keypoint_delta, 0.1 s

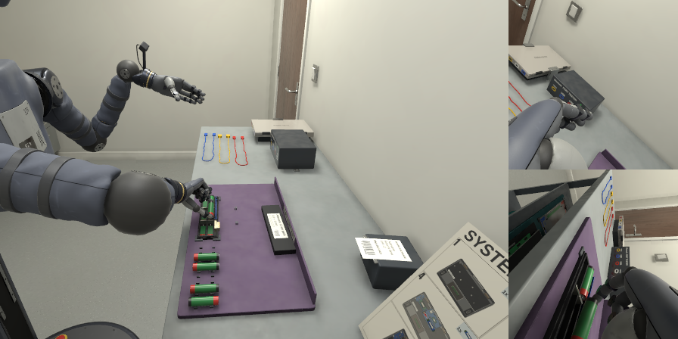R -119 521 777, 70 70 15, -10 -11 99, 40, tips 15 10 124, 15 84 125, 7 45 63, -10 43 56, -22 42 51. L -212 239 1032, 74 41 -53, -56 -8 -83, 96, tips 15 12 123, 21 -106 124, 4 -106 125, -13 -107 122, -28 -104 102. Camera 566, 2 44 90, 100 -4 0

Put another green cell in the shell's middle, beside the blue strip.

R501507501498499513501502486t500502500i500498500m500500500r500499500l501500500 L500500500
